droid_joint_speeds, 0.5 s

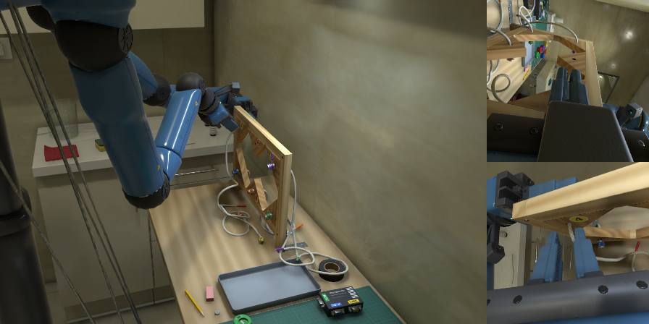R joints -46 15 109 -17 -78 -128, 519 148 258, 68 29 -67, 0 -92 -40, 20. L joints 15 40 41 79 -112 -13, 596 143 237, -16 -98 -12, -2 -12 99, 5. Torso joints 790. Base. Camera -73 -957 731, 45 78 -43, 87 -49 2

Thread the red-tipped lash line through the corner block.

[-0.09, -0.39, 0.46, -0.06, -0.23, -0.31, 0.79, 0.13, 0.27, -0.41, -0.16, 0.16, -0.15, 1.00, 0.000, 0.000, 0.000, 0.000]
